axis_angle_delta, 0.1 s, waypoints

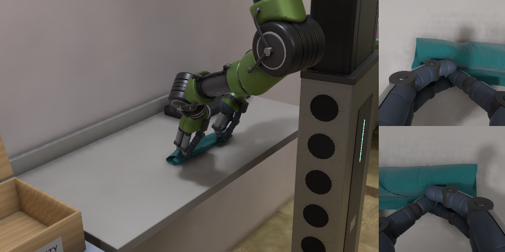R 233 -59 31, 33 -4 -94, -15 -99 -1, 0, tips 0 -16 143, 12 -9 142, -12 -5 143. L 261 102 30, 33 -5 -94, -15 -99 0, 0, tips 0 16 143, 12 7 143, -12 4 143. Base. Camera -427 1131 642, 50 -77 -40, -84 -53 -3

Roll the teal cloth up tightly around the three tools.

right position: -0.2 -0.4 -0.6; rotation: -0.81 0.58 0.10 0.6; thumb: 0.0 0.5 -0.1; index: 0.0 1.0 0.2; middle: 0.0 0.7 0.1
left position: 0.0 0.1 -0.4; rotation: 0.99 0.11 0.01 0.4; thumb: 0.0 -0.5 -0.1; index: 0.0 -0.8 0.1; middle: 0.0 -0.6 0.0
base: 0.0 0.0 0.0
